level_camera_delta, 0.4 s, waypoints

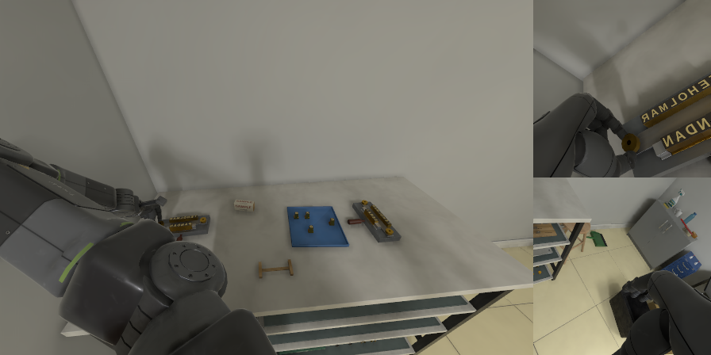R 483 265 -229, 1 100 0, 82 -1 57, 96, tips 15 -12 123, 21 106 124, 4 106 125, -13 107 122, -28 104 102. L -441 529 495, -1 100 -1, 21 0 -98, 8, tips 16 -31 124, 15 -63 125, 7 -45 63, -10 -43 56, -22 -41 51. Base. Head 56 32. Camera 576, -1 54 84, 100 2 0

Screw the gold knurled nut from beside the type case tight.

R500500501 L502500503500556499492t501487496i502514495m500500500r500500500l500500500 B500500500
